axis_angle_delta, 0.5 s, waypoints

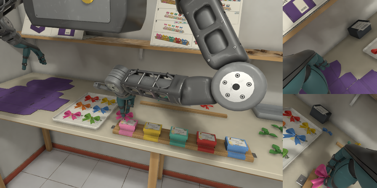R 101 -68 81, 1 0 -100, 99 15 1, 8, tips 15 37 125, 24 62 125, 6 58 125, -11 43 55. L 145 475 207, 1 -1 -100, -100 2 -1, 96, tips 15 12 123, 21 -106 124, 4 -106 125, -13 -107 122. Base. Camera -491 -363 476, 85 32 -41, 37 -93 5

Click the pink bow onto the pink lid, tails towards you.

right position: 0.0 0.0 -1.0; rotation: -0.36 0.85 0.38 4.6; gripper: 0.0; thumb: 0.2 1.8 -0.6; index: -0.1 -0.8 -0.2; middle: -0.1 -0.9 -0.4; ring: 0.0 0.0 0.0
base: 0.0 0.0 0.0
